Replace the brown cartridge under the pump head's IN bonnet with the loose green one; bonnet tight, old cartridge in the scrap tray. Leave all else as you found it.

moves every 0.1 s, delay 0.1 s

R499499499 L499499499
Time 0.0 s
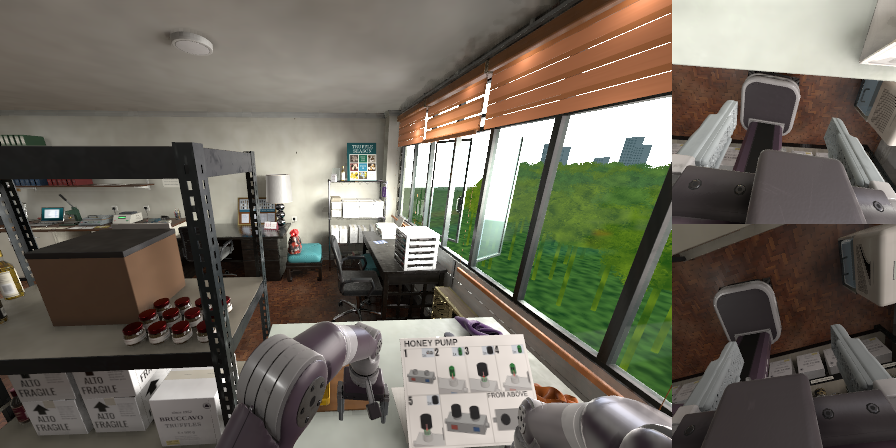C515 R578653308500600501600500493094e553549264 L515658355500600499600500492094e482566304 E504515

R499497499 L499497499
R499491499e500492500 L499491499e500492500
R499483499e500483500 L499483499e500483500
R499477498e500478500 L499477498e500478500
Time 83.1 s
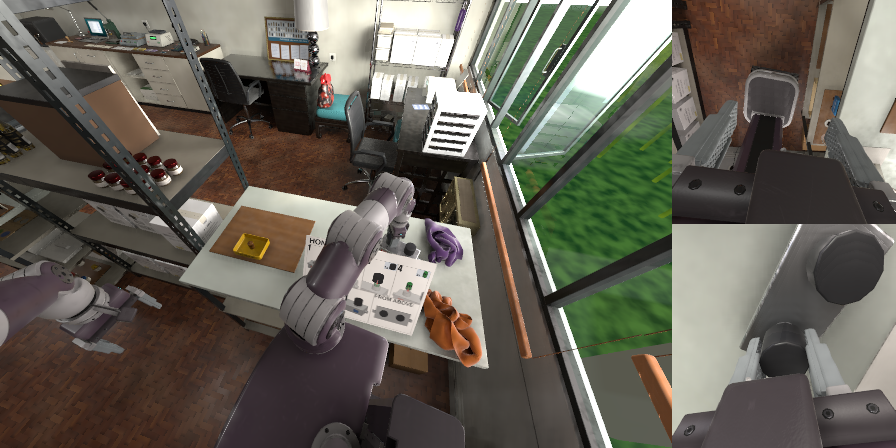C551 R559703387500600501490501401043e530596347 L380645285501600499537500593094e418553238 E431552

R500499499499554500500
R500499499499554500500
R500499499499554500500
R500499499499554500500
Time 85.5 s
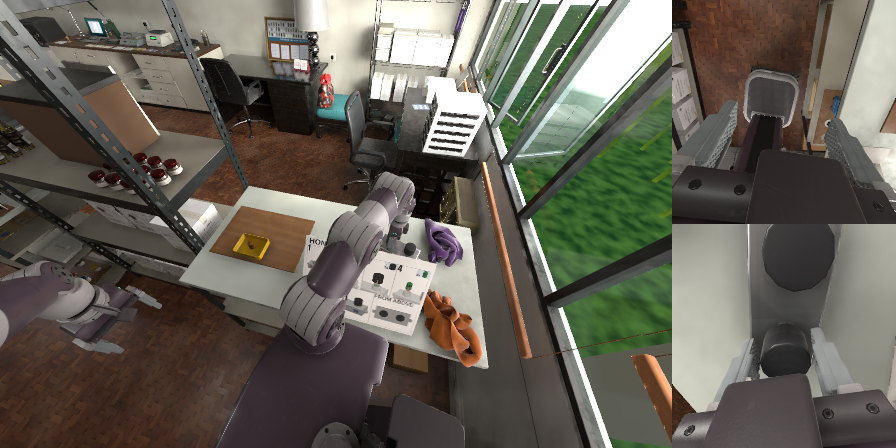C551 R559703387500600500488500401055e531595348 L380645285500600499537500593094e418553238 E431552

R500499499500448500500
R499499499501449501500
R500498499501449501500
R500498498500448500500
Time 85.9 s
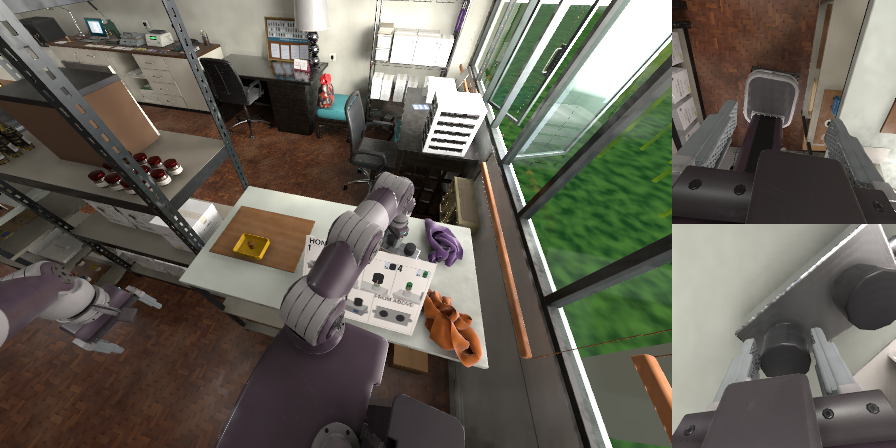C551 R559703387500600501561501421055e531595347 L380645285500600499537500593094e418553238 E431552

R500499499500448500500
R500499499500448500500
R500499499500449500500
R500499499500449500500
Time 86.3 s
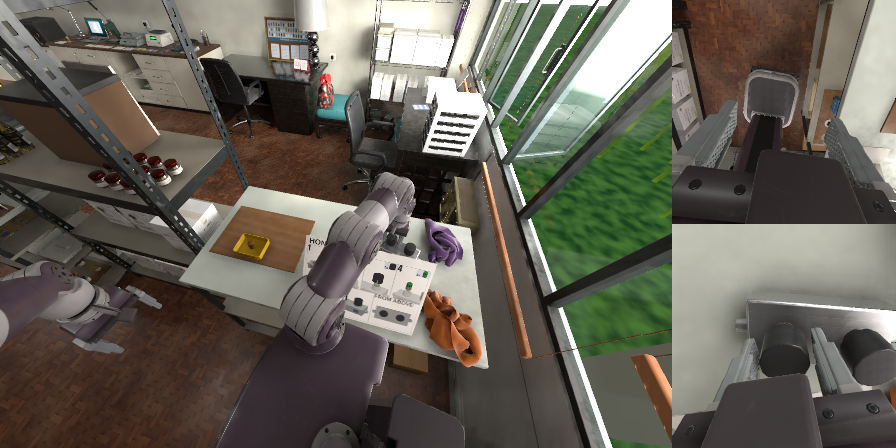C551 R559703387500600500598500478055e531595347 L380645285500600499537500593094e418553238 E431552

R499499499501448500500
R499498499501448500500
R500498499500448500500
R500499498500449500500
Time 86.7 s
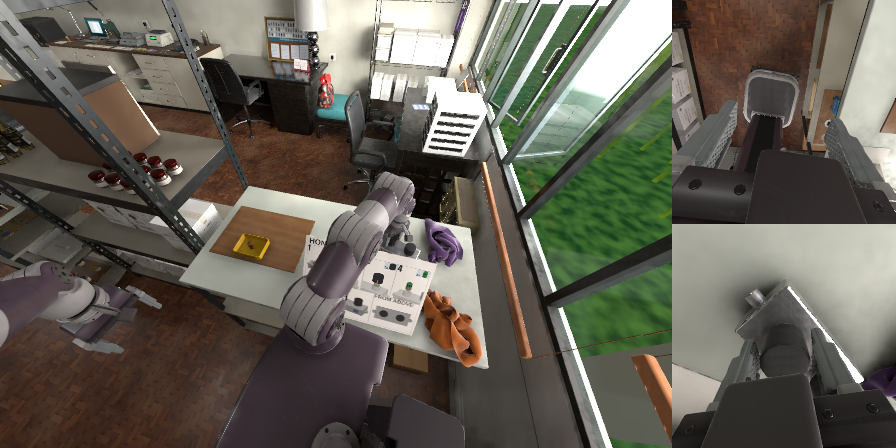C551 R559702387500600500579500561055e531595347 L380645285500600499537500593094e418553238 E431552

R500500499500452500500
R500499499500470500500
hold
R500499499500499500500
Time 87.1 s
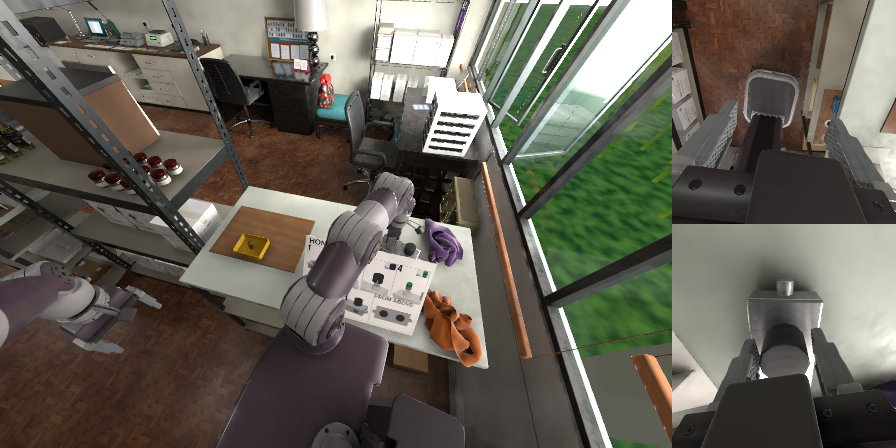C551 R559703387500600500535500594055e530595347 L380645285500600499537500593094e418553238 E431552

hold
R500499499500500500460
R500499499501501500460
R500499499501506500460
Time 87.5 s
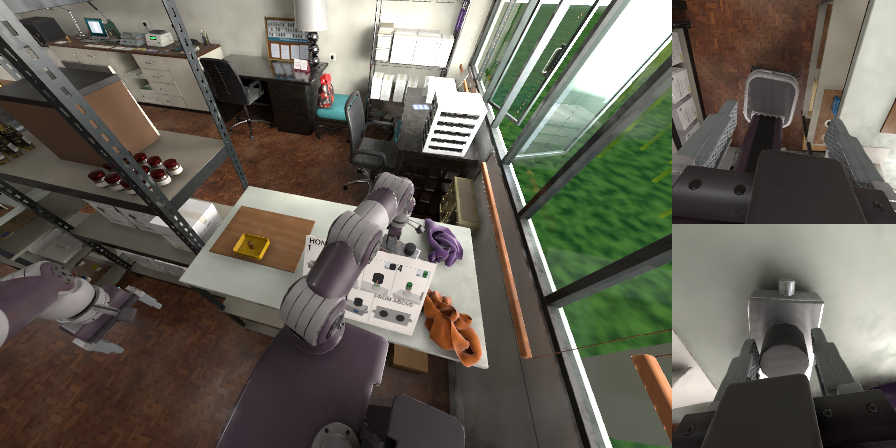C551 R559703387500600500534500594044e531596347 L380645285500600499537500593094e418553238 E431552

R500499499500524500490
R500499499500543500490
R500499499500552500490
R500499499500553500500
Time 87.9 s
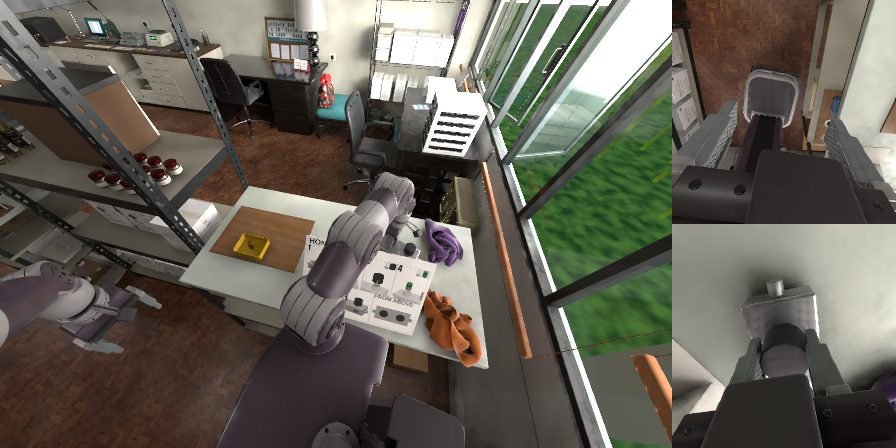C551 R559703387500600500564500577043e531596347 L380645285501600499537500593094e418553238 E431552

R500499499500553500500
R500499499499553500500
R500499499499553500500
R500499499499553500500
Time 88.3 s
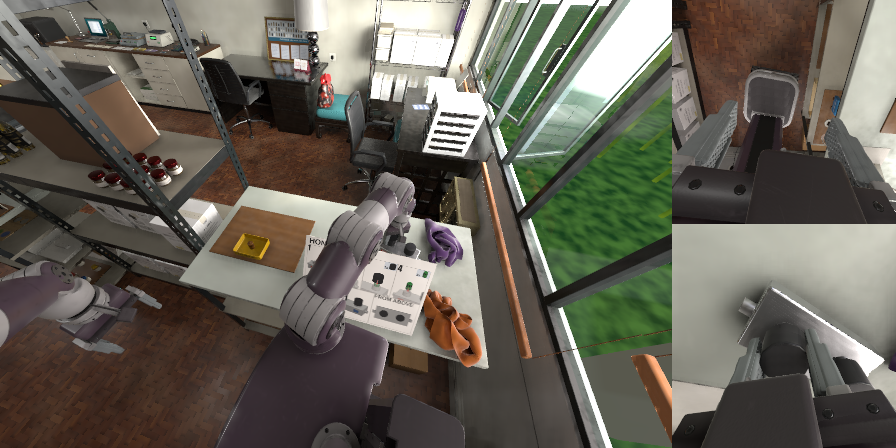C551 R559703387500600500600500507043e531596347 L380645285501600499537500593094e418553238 E431552

R500499499499553500500
R500499499499553500500
R500499499499553500500
R500499499499553499500
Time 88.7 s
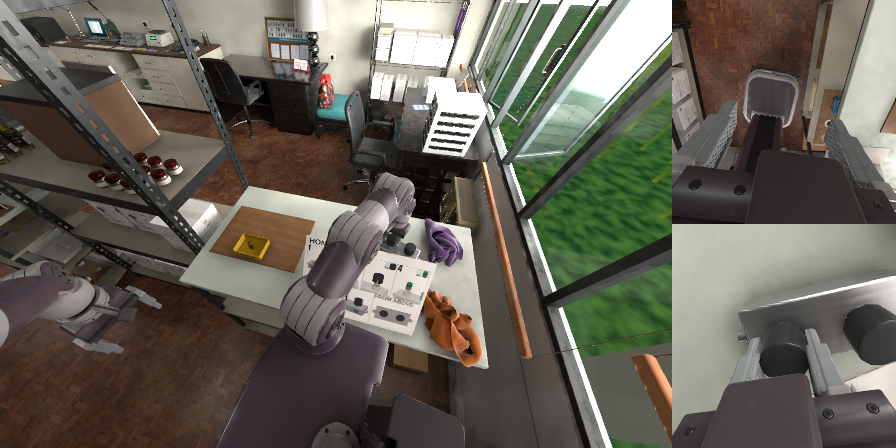C551 R559703387500600500574501433043e531596347 L380645285501600499537500593094e418553238 E431552

R500499499499553499500
R500499499499553500500
R500499499499553500500
R500500499499553500500
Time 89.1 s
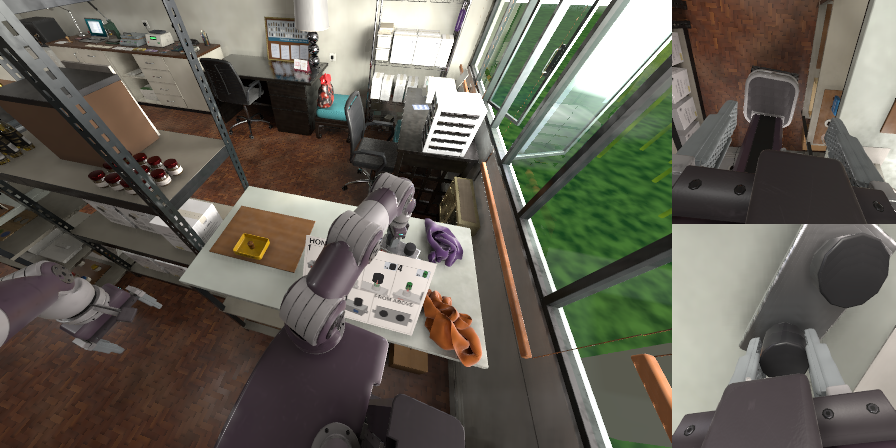C551 R559703387500600501493501400043e531596347 L380645285501600499537500593094e418553238 E431552

R500500499499554500500
R500500499499553500500
R500500499499553500500
R500500499499550500500
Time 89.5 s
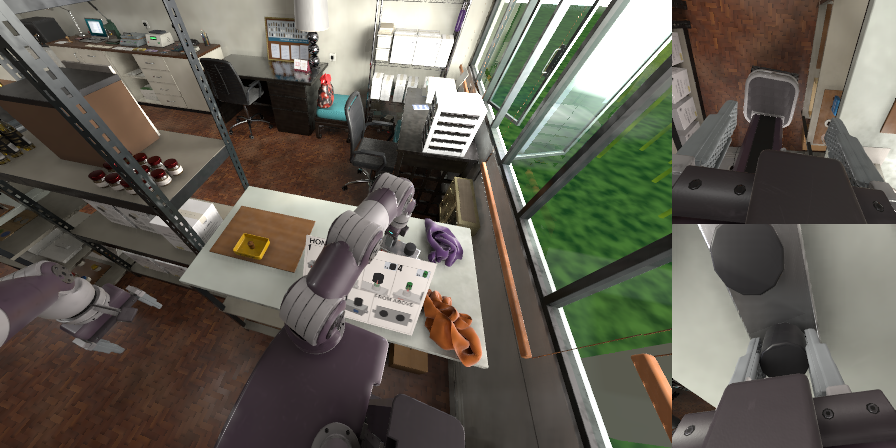C551 R559703387500600501424501435043e531596347 L380645285501600500537500593094e418553238 E431552

R500500499499531501500
R500500499499511501500
hold
hold
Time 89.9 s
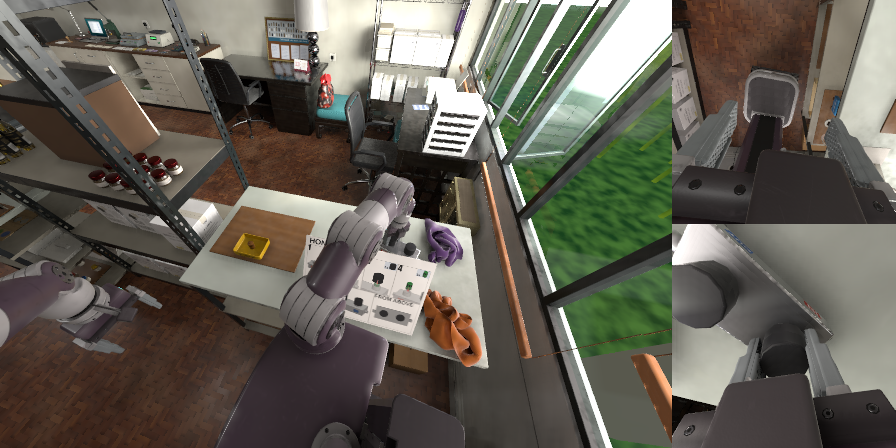C551 R559703387501600501405501468043e531596347 L380645285501600500537500593094e418553238 E431552

R500500499499508501500
R500500499499515501500
R500500499499518501500
R500500499499517501500
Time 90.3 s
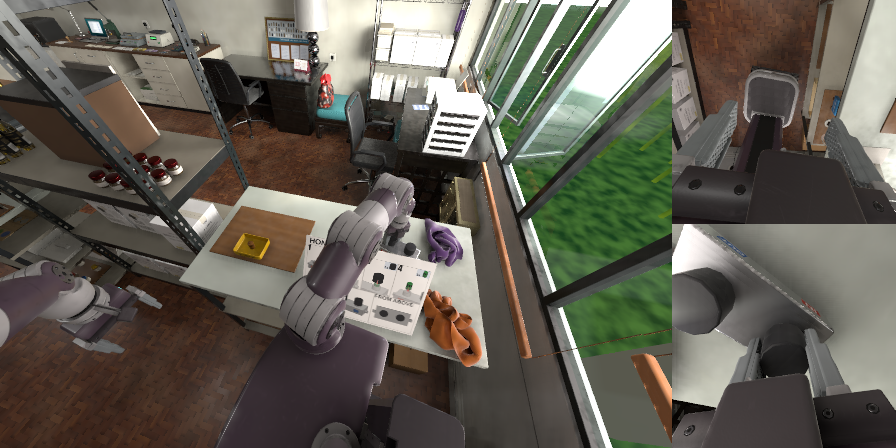C551 R559703387501600501402501479043e531596348 L380645285501600500537500593094e418553238 E431552

R500500499499511501500
hold
R500500499500503501500
hold
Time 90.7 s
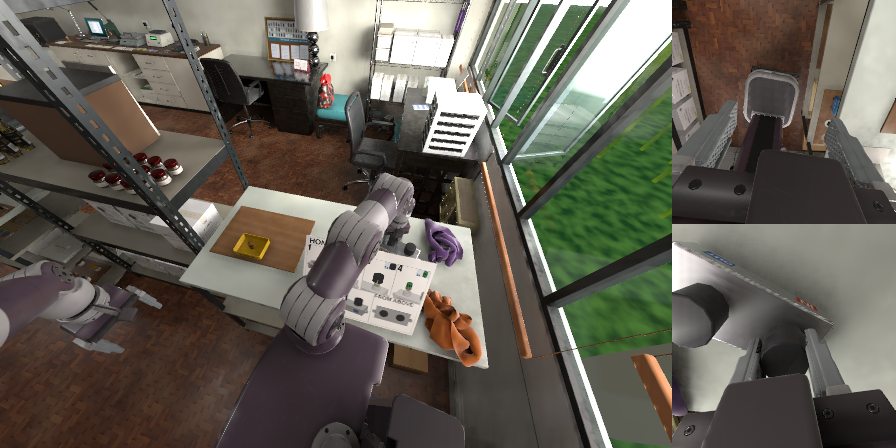C551 R559703387501600500400501493043e531596348 L380645285501600499537500593094e418553238 E431552

hold
R500500499500502501519
hold
hold
hold
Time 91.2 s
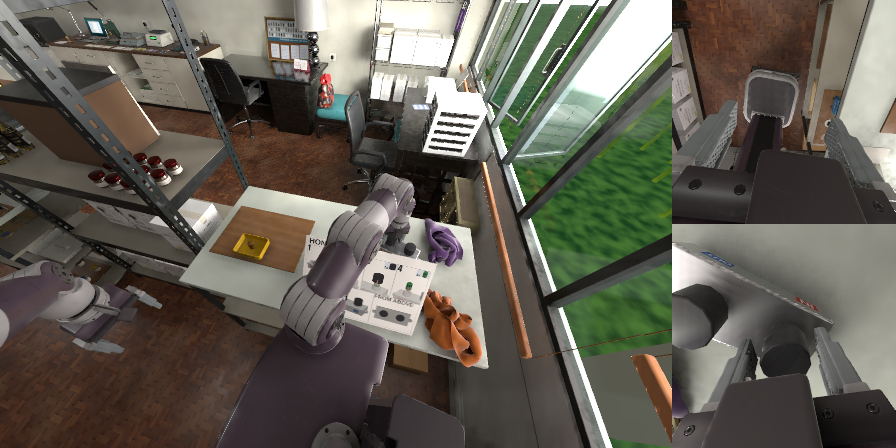C551 R559703387500600500400500494062e531596347 L380645285500600499537500593094e418553238 E431552

R499496499
R499486499
R499475499
R500465498
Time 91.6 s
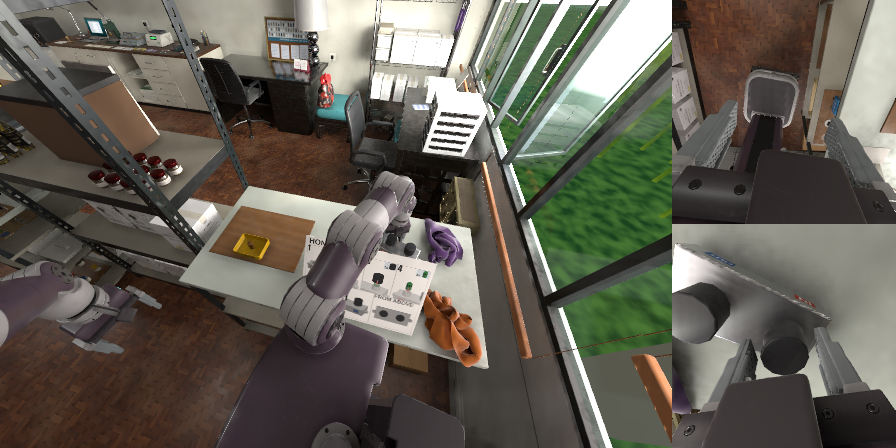C551 R559698387500600500400500495062e530592346 L380645285500600499537500593094e418553238 E431552

R499459497500500500532
R497457494
R494459490
R492465488
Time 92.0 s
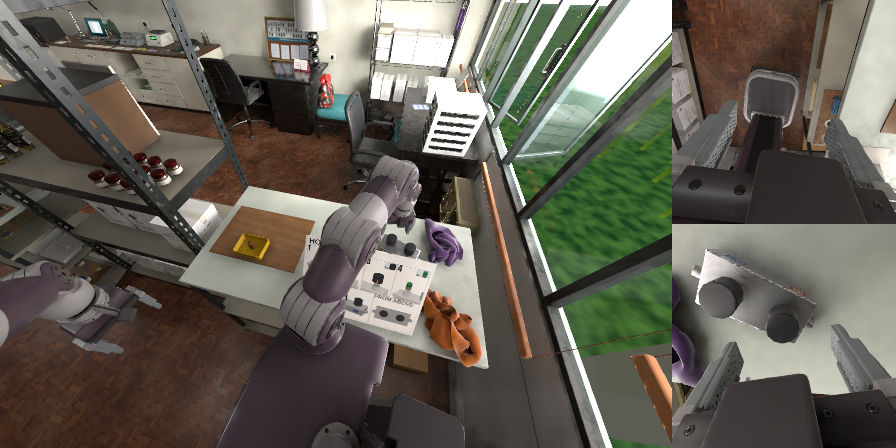C551 R557681384500600501400500495094e527577342 L380645285500600499537500593094e418553238 E431552

R492472488
R494479491
R496485493
R498492496
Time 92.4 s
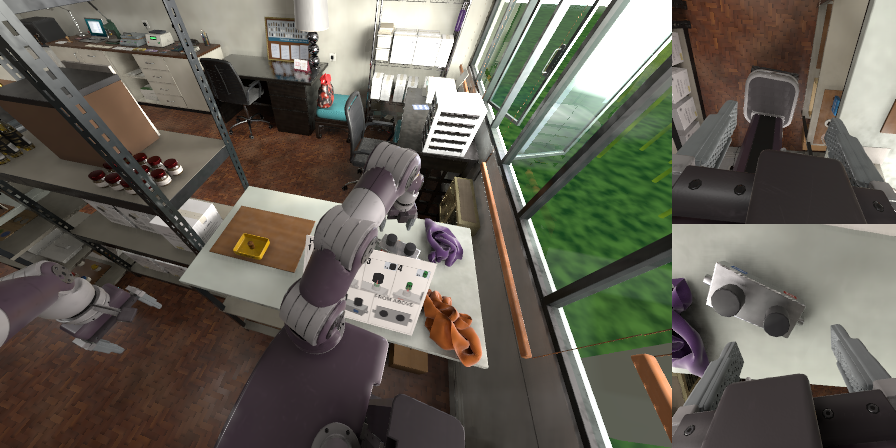C551 R555671381500600500400500495094e524569338 L380645285501600499537500593094e418553238 E431552

R499497498
hold
hold
hold
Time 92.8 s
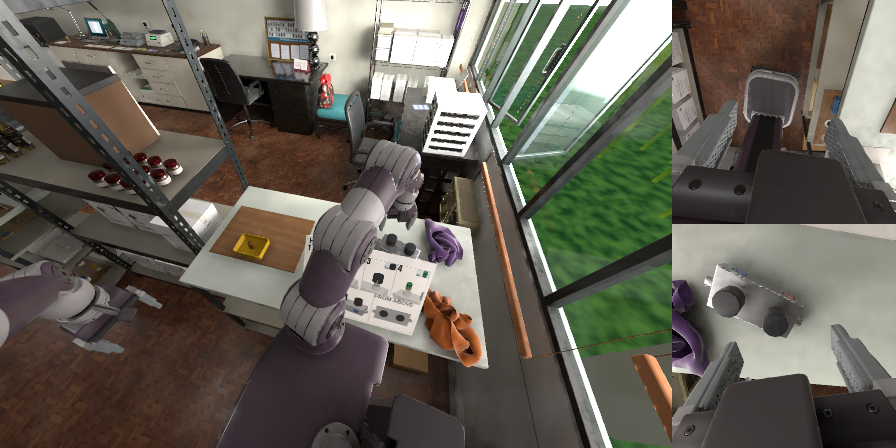C551 R554671380500600500400500495094e524568338 L380645285500600499537500593094e418553238 E431552

hold
hold
hold
hold
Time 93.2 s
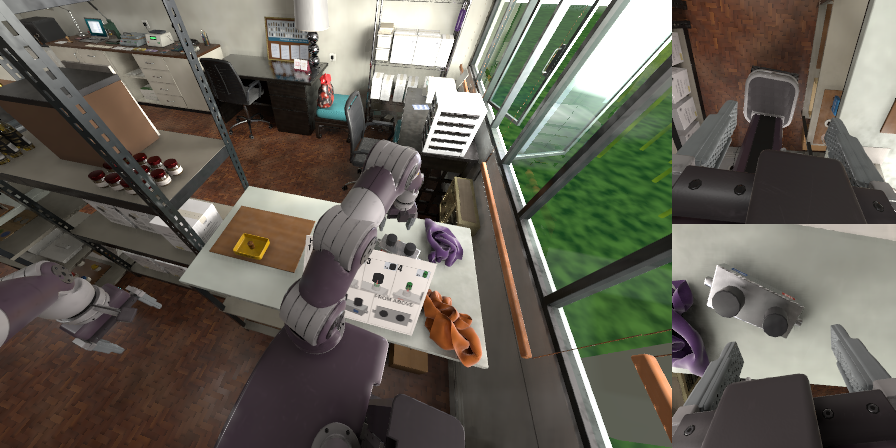C551 R554671380500600500400500495094e524568338 L380645285500600499537500593094e418553238 E431552

done
